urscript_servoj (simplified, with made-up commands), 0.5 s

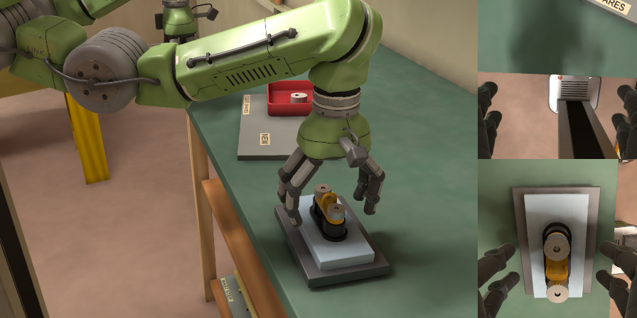R joints 28 -15 77 47 127 138 -76, 453 -399 71, 0 0 -100, -100 9 0, 91, tips 19 -53 147, 18 54 147, -18 53 147, -18 -54 147. L joints -9 -52 84 83 113 156 -148, 357 154 96, 0 0 -100, 0 -100 0, 126, tips 18 74 147, 18 -74 147, -18 -74 147, -18 74 147. Torso joints 847. Base. Camera 168 -927 491, 24 83 -50, 95 -30 -3
right: servoj([0.4945, -0.2692, 1.3359, 0.8200, 2.2216, 2.4106, -1.3263])
right: rq_move(71)
right: set_thumb([0.019, -0.053, 0.147])
right: set_index([0.018, 0.054, 0.147])
right: set_middle([-0.018, 0.053, 0.147])
right: set_ring([-0.018, -0.054, 0.147])
left: servoj([-0.1533, -0.9088, 1.4706, 1.4572, 1.9788, 2.7166, -2.5803])
left: rq_move(0)
left: set_thumb([0.018, 0.074, 0.147])
left: set_index([0.018, -0.074, 0.147])
left: set_middle([-0.018, -0.074, 0.147])
left: set_ring([-0.018, 0.074, 0.147])
set_torso([0.847])
set_base([0.000, 0.000, 0.0000])

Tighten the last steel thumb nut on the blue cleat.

right: servoj([0.5717, -0.3442, 1.5884, 0.7553, 2.0234, 2.6623, -1.6019])
right: rq_move(70)
right: set_thumb([0.019, -0.054, 0.147])
right: set_middle([-0.018, 0.054, 0.147])
left: servoj([-0.1543, -0.9210, 1.4922, 1.4516, 1.9699, 2.7265, -2.5882])
set_torso([0.843])
set_base([0.000, 0.000, 0.0001])
